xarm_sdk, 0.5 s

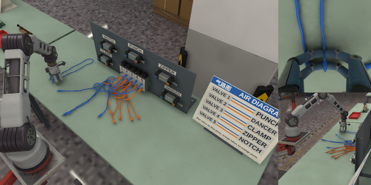R 715 451 -1, -9 2 -100, -14 -99 0, 2, tips 18 -9 129, 18 9 128, -18 12 130, -18 -11 130. Base. Camera 278 -740 1089, 50 45 -74, 65 -76 -2
arm.set_servo_cartesian([714.5, 451.4, -1.2, -179.9, 5.5, -8.3])
arm.set_gripper_position(12)
arm.move_thumb(18.3, -9.1, 128.8)
arm.move_index(18.4, 8.7, 128.4)
arm.move_middle(-18.4, 11.9, 129.9)
arm.move_ring(-18.4, -11.3, 129.8)
base.move(0.0, 0.0, 0.0)

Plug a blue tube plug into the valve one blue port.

arm.set_servo_cartesian([715.0, 451.9, 35.7, -179.9, 5.4, -8.3])
arm.set_gripper_position(4)
arm.move_thumb(18.3, -2.5, 125.6)
arm.move_index(18.4, -2.9, 122.3)
arm.move_middle(-18.4, -3.7, 121.8)
arm.move_ring(-18.4, 4.3, 121.8)
